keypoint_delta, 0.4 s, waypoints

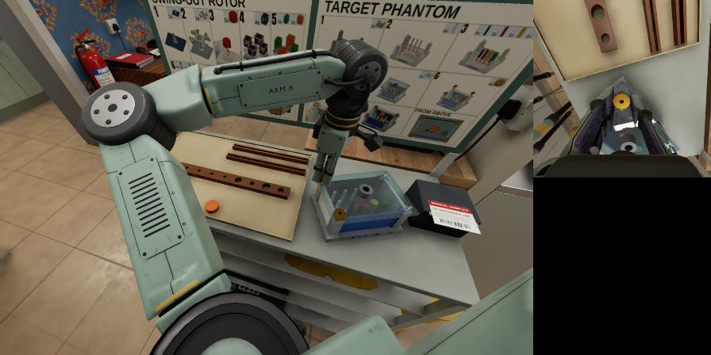R 146 368 355, 0 100 0, 55 0 83, 25. Base. Head -23 47. Camera 1347, 0 73 68, 100 0 0

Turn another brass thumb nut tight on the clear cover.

R500501500489500535510500465 B500500500
